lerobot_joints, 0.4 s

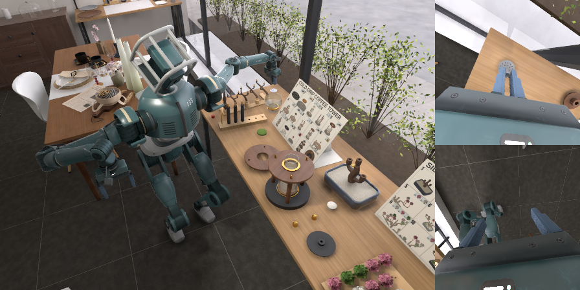R joints 100 95 -74 133 -72 110 48, 268 -369 216, 0 0 -100, -12 -99 0, 97. L joints 92 128 -101 41 -86 68 6, -127 840 69, -1 26 -97, 100 3 -1, 11. Torso joints 277. Base. Camera 1115 -431 1053, -64 40 -66, 58 81 -7
{"right_j1.pos": 100.0, "right_j2.pos": 94.5, "right_j3.pos": -73.6, "right_j4.pos": 132.7, "right_j5.pos": -72.2, "right_j6.pos": 109.5, "right_j7.pos": 48.2, "right_grip.pos": 88, "left_j1.pos": 91.8, "left_j2.pos": 127.5, "left_j3.pos": -100.6, "left_j4.pos": 41.4, "left_j5.pos": -85.7, "left_j6.pos": 68.1, "left_j7.pos": 5.5, "left_grip.pos": 10, "t1.pos": 277.4, "forward.pos": 0.0, "left.pos": 0.0, "turn_left.pos": 0.0}

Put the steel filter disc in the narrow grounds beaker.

{"right_j1.pos": 100.0, "right_j2.pos": 94.6, "right_j3.pos": -73.6, "right_j4.pos": 132.7, "right_j5.pos": -72.3, "right_j6.pos": 109.5, "right_j7.pos": 48.1, "right_grip.pos": 88, "left_j1.pos": 84.0, "left_j2.pos": 131.2, "left_j3.pos": -91.8, "left_j4.pos": 50.2, "left_j5.pos": -85.7, "left_j6.pos": 72.9, "left_j7.pos": 9.3, "left_grip.pos": 7, "t1.pos": 277.7, "forward.pos": 0.0, "left.pos": 0.0, "turn_left.pos": 0.0}
